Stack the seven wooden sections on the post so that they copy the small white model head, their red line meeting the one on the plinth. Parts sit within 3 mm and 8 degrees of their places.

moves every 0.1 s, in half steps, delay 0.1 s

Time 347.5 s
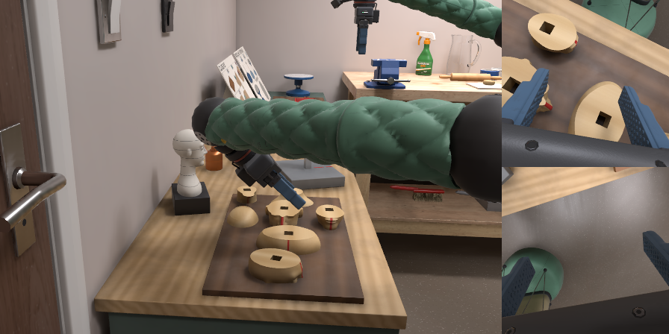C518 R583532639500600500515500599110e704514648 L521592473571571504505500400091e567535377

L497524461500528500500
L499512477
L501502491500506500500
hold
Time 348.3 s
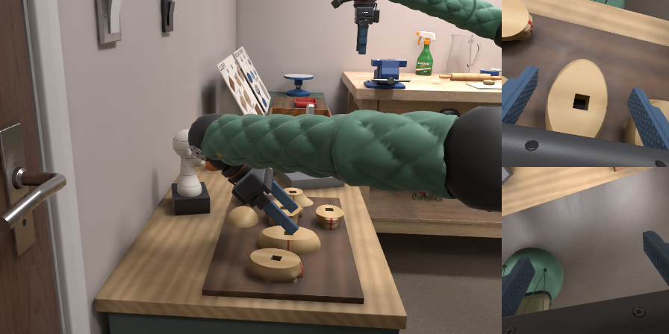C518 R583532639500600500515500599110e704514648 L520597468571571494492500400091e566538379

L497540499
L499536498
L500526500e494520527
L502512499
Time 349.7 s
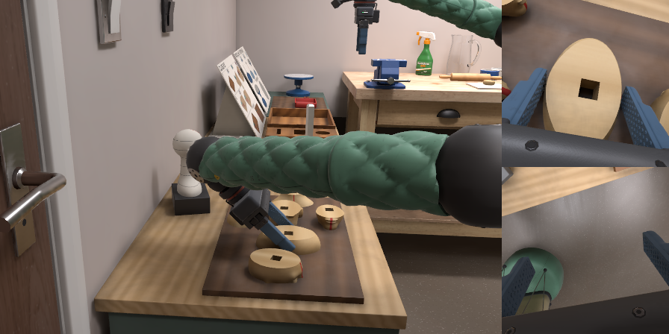C518 R583532639500600500515500599110e704513648 L519606469570571494492500400075e566542380

hold
L501476497500500500490
L502452499
L504422511500492500500
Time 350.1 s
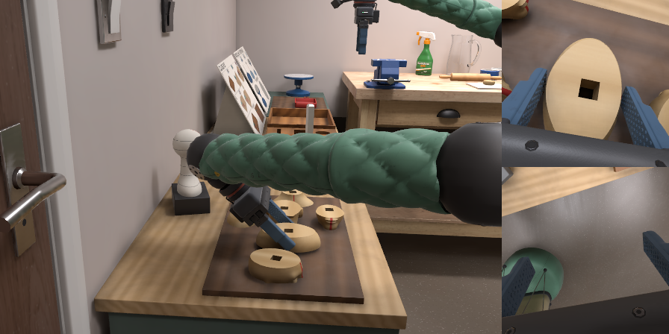C518 R583532639500600500515500599110e704513648 L519602469570571494492500400075e566540380

L507406527500480500500e501468515
L509412554500460500500e502466512
L513432578500442500500e503476503
L513446590502432499500e501488497
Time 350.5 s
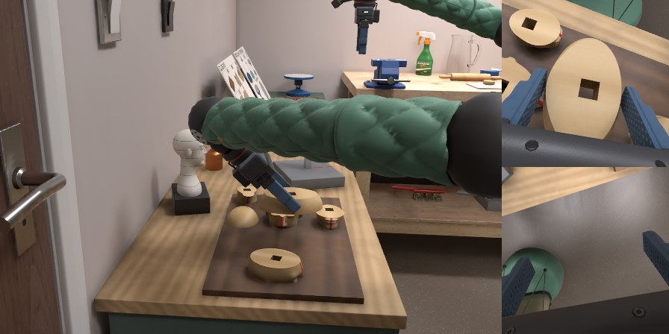C518 R583532639500600500515500599110e704513648 L521586479569571512517499401075e567532378

L510448594502428499500e502504487
L508452592502428499500e497536484
L508452592502430499500e499536484
L507452590502430499500
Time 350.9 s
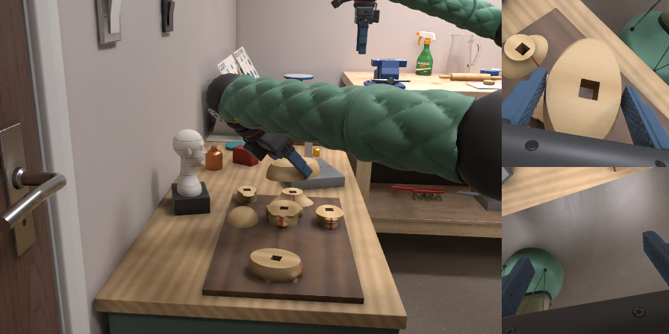C518 R583532639500600500515500599110e704513648 L523576499555571543562499422075e568534372

L506450589503430501500
L504448589501430502500
L504448589501428502500e509438514
L504448587501428502500e511418528
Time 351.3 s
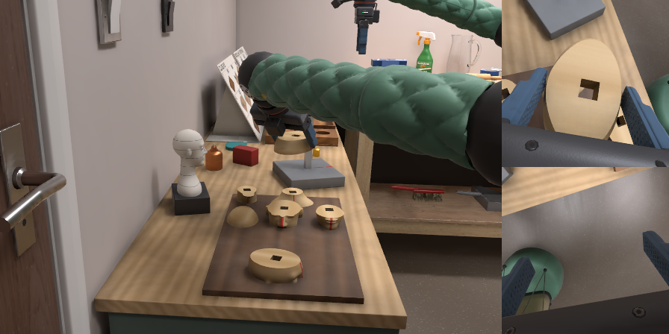C518 R583532639500600500515500599110e704513648 L524567518528571564592499460075e570524371

L503450585503430501500e517398545
L504450587503434501500
L506452593501436502500e535360600
L511456602501448502500e542364627
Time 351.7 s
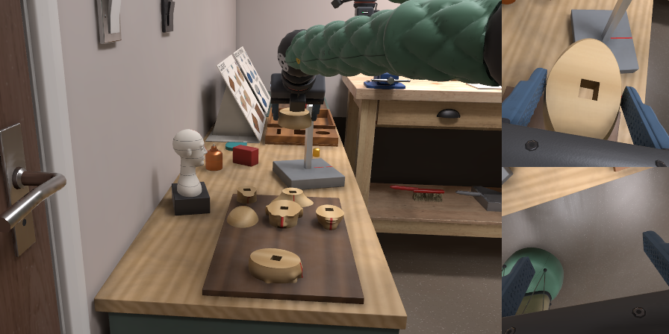C518 R583532639500600500515500599110e704513648 L525557536496571570600499507075e576498382

L511464597501464502500e537400631
L511478578499480503500e521452607
L508484556e507486578
L504492526500498500500e496508546
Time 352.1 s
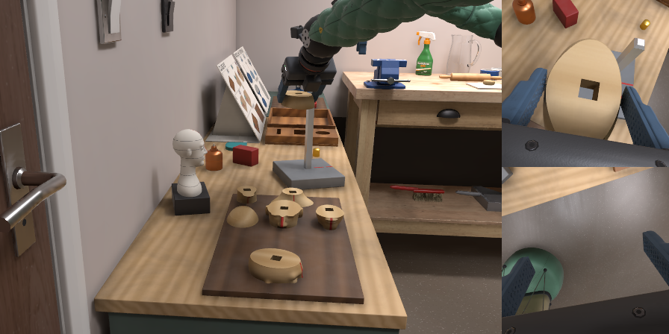C518 R583532639500600500515500599110e703513647 L527553553483571568597500524075e583482401

hold
hold
hold
hold
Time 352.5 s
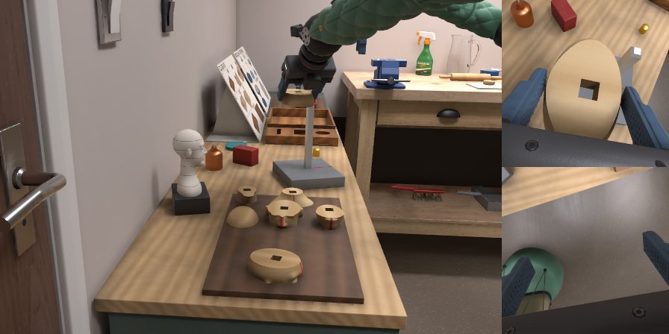C518 R583532639500600500515500599110e704513647 L527552555483571568597500524075e583482402

hold
L511500520
L523502543501500502500
L533506567e512492587
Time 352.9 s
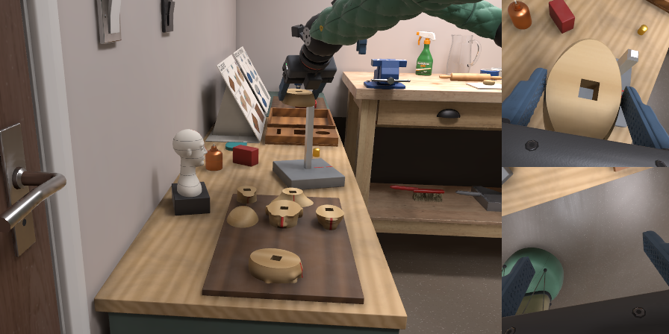C518 R583532639500600500515500599110e704513648 L529553559483571568597500524075e584481407

L535506575501498502500e522484598
L536504570e520490592
L529502556e513500578
L522500539e508508561
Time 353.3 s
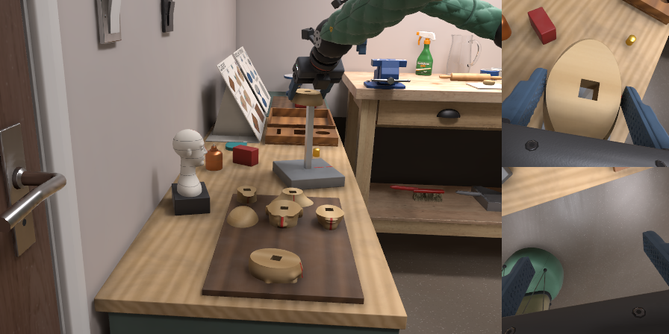C518 R583532639500600500515500599110e704513647 L536555574482571568597501524075e590476423

L515500527e501514548
L509502514
L506504504
L504508499
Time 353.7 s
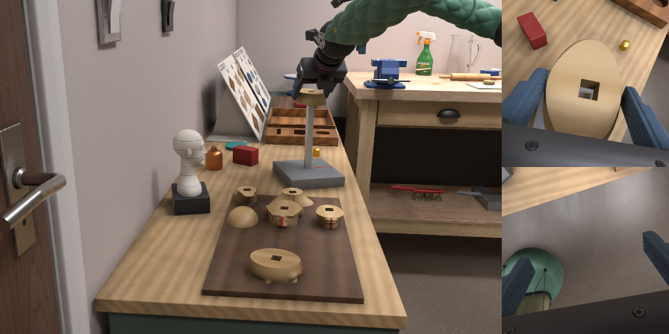C518 R583532639500600500515500599110e704513647 L538556578482571568597501524075e591475427

L503512497
L501522497
L501534497
L502556499
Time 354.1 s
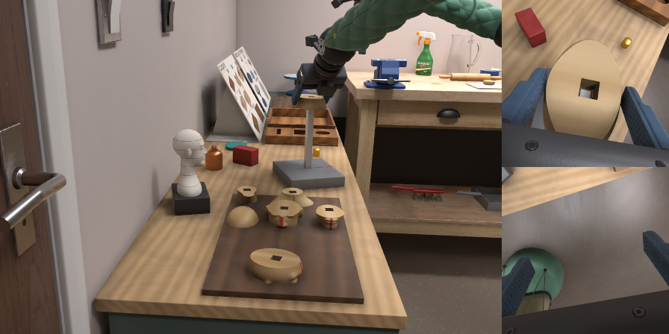C518 R583532639500600500515500599110e704513647 L538563578482571568597501524075e590477428

L502572499e484540533
L502592499
L504596499
L504602499
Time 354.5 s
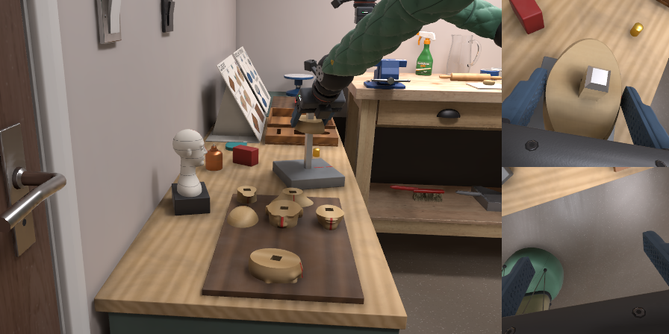C518 R583532639500600500515500599110e704513647 L538579578482571568597501524075e588483433

L501600497
L501582497
L501566497
L503542497
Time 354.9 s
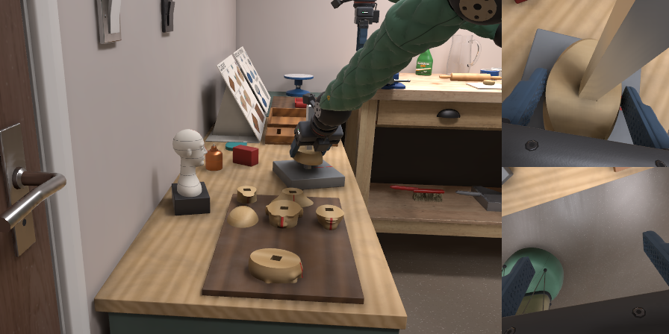C518 R583532639500600500515500599110e704513647 L538597578482571568597501524075e585491438

L504528499
L504512499
L502500499501500502515
hold
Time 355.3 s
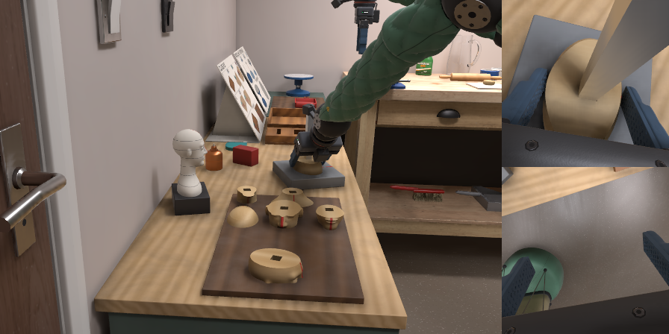C518 R583532639500600500515500599110e704513647 L538601578482571568597501524075e585492440

hold
hold
hold
L503494497500500500500
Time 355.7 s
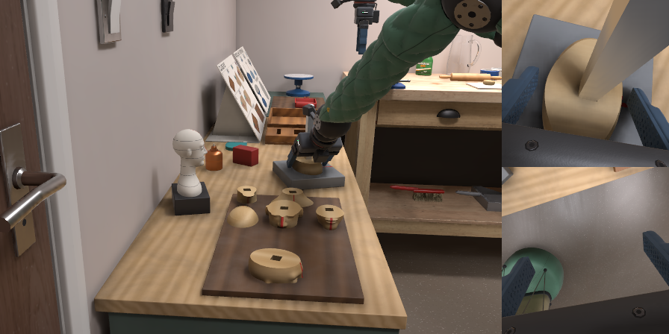C518 R583532639500600500515500599110e704513647 L538602578482571568597501524090e585492440

hold
hold
hold
L504478482
L509456463500502500497
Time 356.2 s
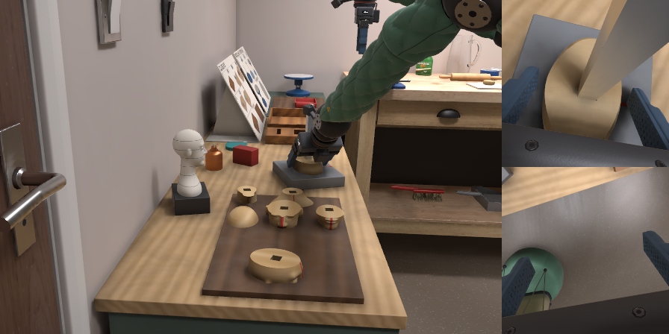C518 R583532639500600500515500599110e704513647 L538602578482571568597501524090e585491439

L511434439500516500500e471508413
L511432427499532498500e441556368
L501452428501548497500e418622355
L492480439501556497494
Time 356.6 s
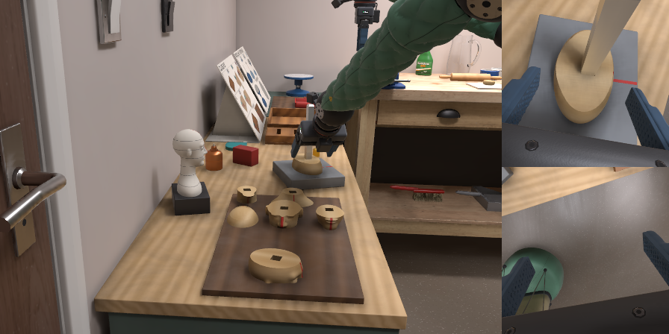C518 R583531639500600500515500599110e704513647 L540590566492571570599501511087e577496415

L487496443501566496500
L488500445501572496497
L487500441501576497500
L488500439501576497496e477636520
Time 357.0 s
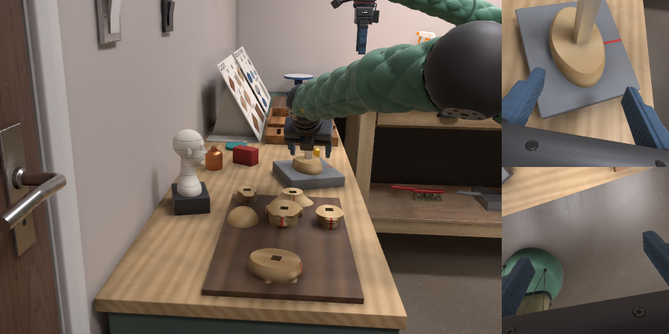C518 R583532639500600500515500599110e704513648 L537589555525571565593500464078e566527401

L487502437499574496500e488602546
L485506435499574496497e495574567
L483502436499576498500e501544586
L483502436499574498497e506530593
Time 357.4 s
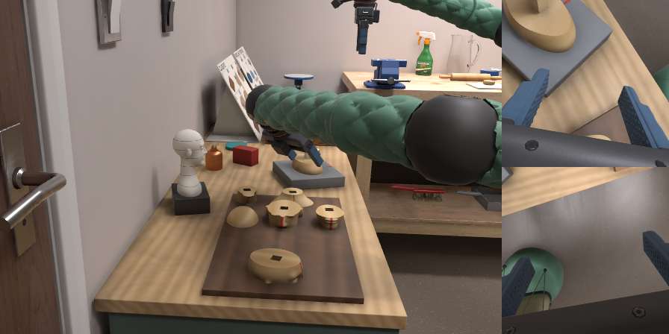C518 R583532639500600500515500599110e704513648 L533590542556571543563498422071e565541409

L482504434497572499500e508526599
L481508437497570499500e513524601
L485522448497558499500e514530592
L490532463497540499500e512532574
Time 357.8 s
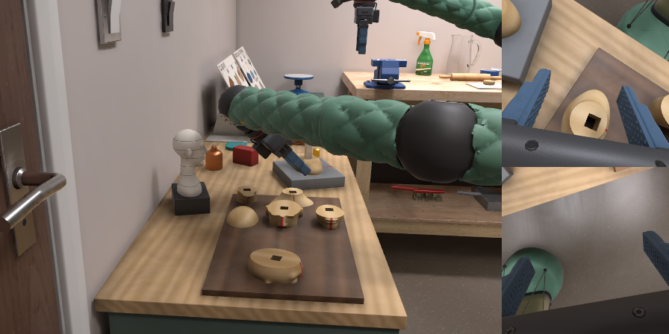C518 R583532639500600500515500599110e704513648 L528591529570571511518498402068e567544422

L495526478497522499500e511526553
L501512489e508514542
Le506512532
hold
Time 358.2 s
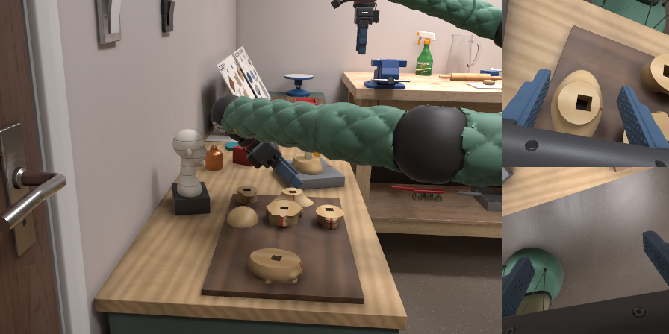C518 R583532639500600500515500599110e704513647 L527596526571570501505496400068e567545426

hold
hold
hold
L501506497
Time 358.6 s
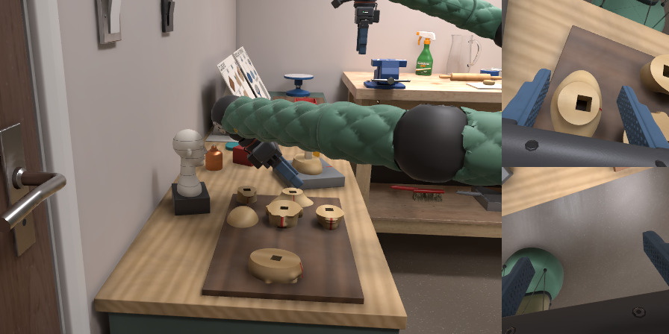C518 R583532639500600500515500599110e704513648 L527596526571570501505496400068e567545426

L499516498501498502497
L497524497501496502500
L495526497
L497522497500500500497
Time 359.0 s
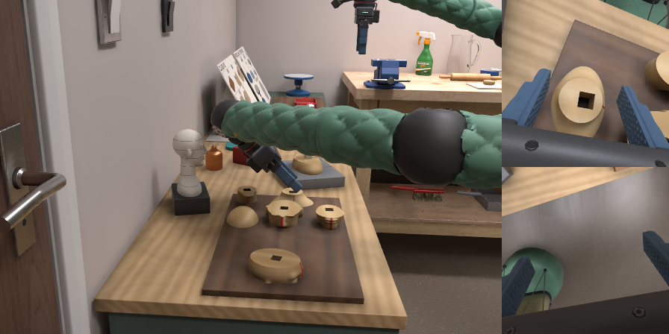C518 R583532639500600500515500599110e704513648 L526600526571571502506496400065e567548426

L501514497
L504504499500500500497
hold
hold
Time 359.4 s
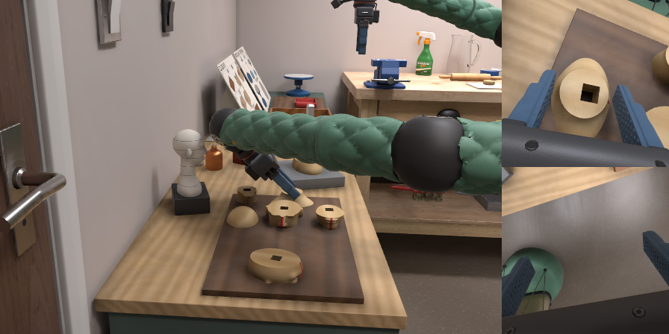C518 R583532639500600500515500599110e704513648 L526603526571570502506496400059e567550427

L503496497501500502497
hold
L501498497502500499497
L501498497
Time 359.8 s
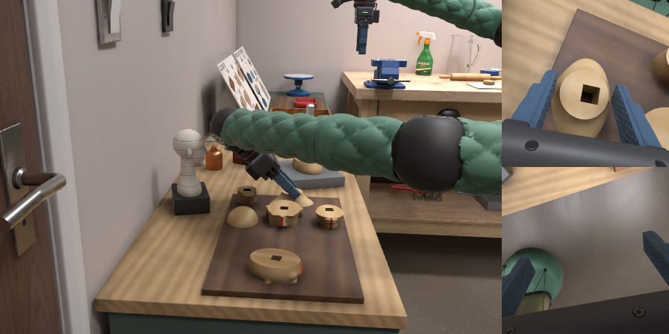C518 R583532639500600500515500599110e704513648 L526603526570571502506496400053e567550426

L501498497500500500497
hold
hold
hold
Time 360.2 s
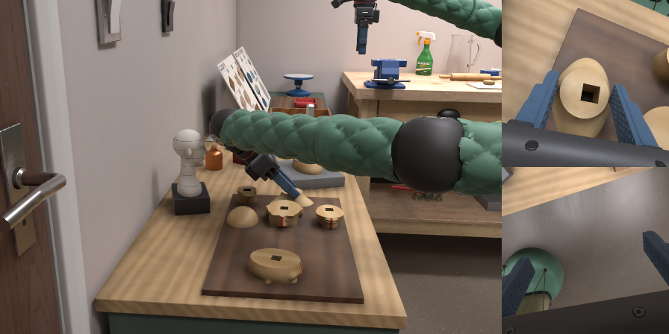C518 R583532639500600500515500599110e704513648 L526603526571571502506496400052e567550426

L503486497
L503472497
L504454499
L502440499500496500500e506478523
L503428503500486500500e503470509
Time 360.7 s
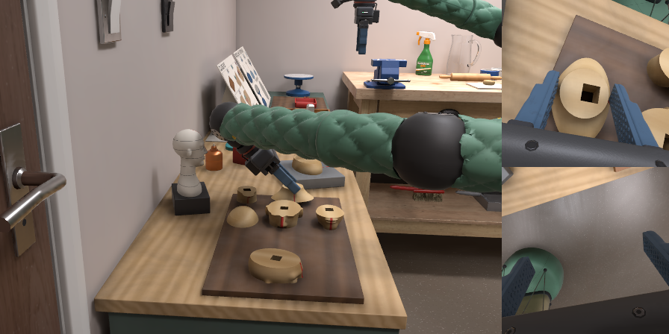C518 R583532639500600500515500599110e704513648 L526597526571571502506496400052e567546426

L503422509500474500500
L504434513500462500500
L506446517502454499500
L504456518502452499500e496486461
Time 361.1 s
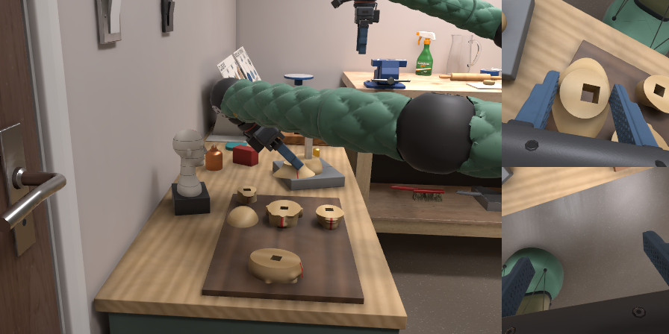C518 R583532639500600500515500599110e704513647 L526584529569571516527496404052e566539416

L504460520500452500500e496502461
L503462522500450500500e495516460
L502462518502450499500e496510457
L501464516502452499500e500492462
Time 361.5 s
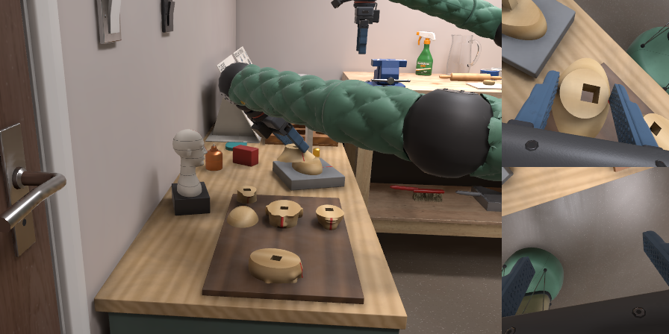C518 R583532639500600500515500599110e704513648 L527576533559571539558496419052e565537404

L499460517500452500500e503480465
L500462519500450500500e504476467
L499460517501450502500e505466471
L501462516503452501500e508464472
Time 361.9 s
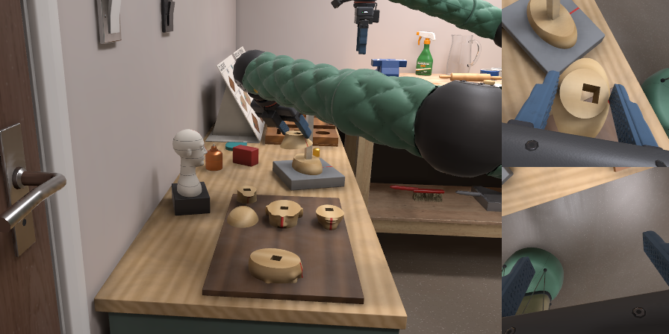C518 R583532639500600500515500599110e704513648 L526569537542571557582496444052e566530394

L498460513502452499500
L498460513500450500500
L498462513500452500500
L501462516501452502500
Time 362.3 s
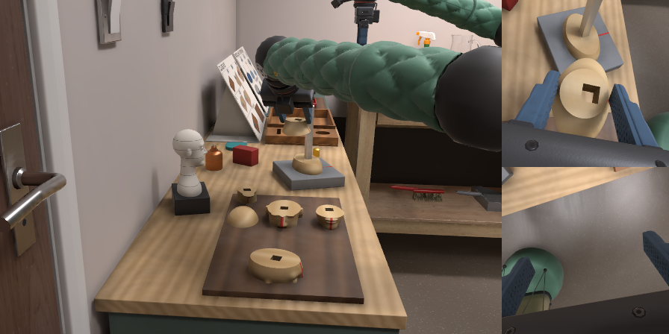C518 R583532639500600500515500599110e704513648 L526561541520571568597496475052e569518387

L502460518501452502500e527404518
L505458528500454500500e535390537
L511458539500458500500e539392559
L517466551500466500500
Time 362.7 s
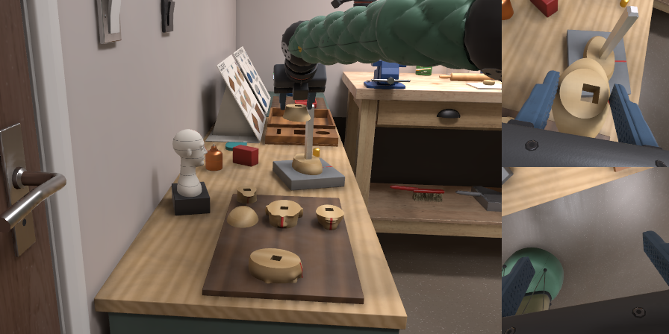C518 R583532639500600500515500599110e704513648 L526554546497571571600496508052e577495392

L521472556501476502500
L518482549501486502500
L514488535500494500500e511482558
L508492516
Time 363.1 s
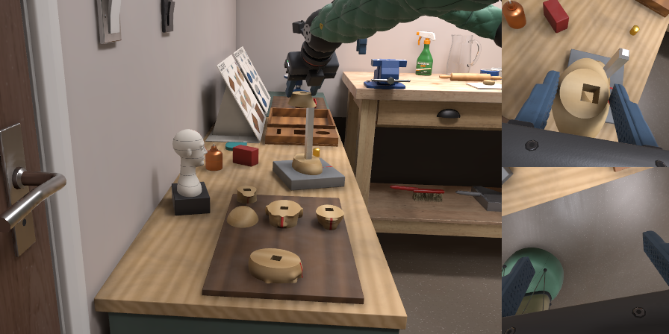C518 R583532639500600500515500599110e704513647 L530549557486571569597497524052e583483403

hold
hold
L503496497
hold
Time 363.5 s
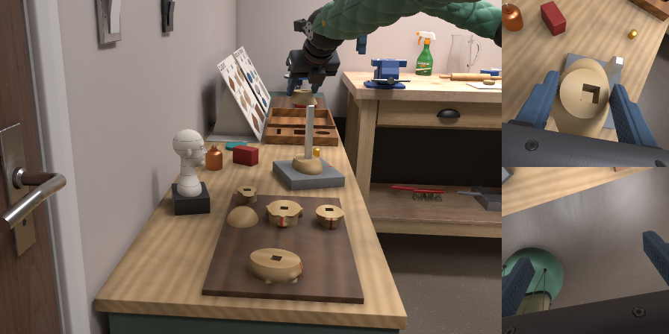C518 R583532639500600500515500599110e704513647 L530549559486571569597496524052e583482404

L504496499
L504496499
L504496499
hold
hold
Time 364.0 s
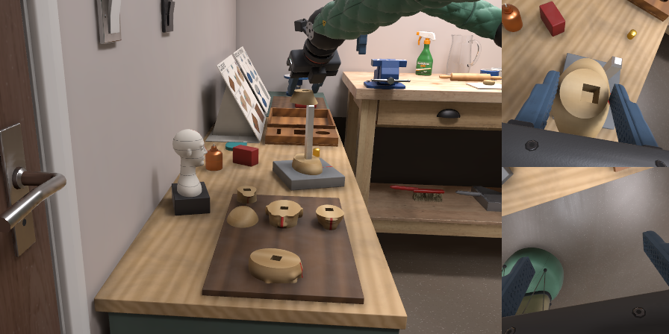C518 R583532639500600500515500599110e704513647 L531549559486571569597496524052e583482404

L509500514e499506534
L514502535501500502500e504500556
L520506552499500503500e508500573
L521508556499498503500e507504578
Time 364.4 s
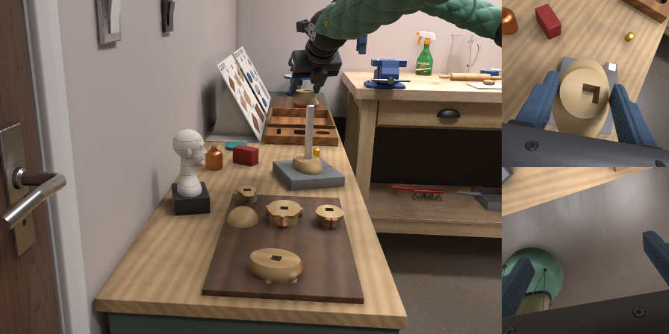C518 R583532639500600500515500599110e704513648 L533550565486571569597497523052e585479412

L520506554e508506573
L518502547e505508566
L513500534e501514554
L513500525e498516545
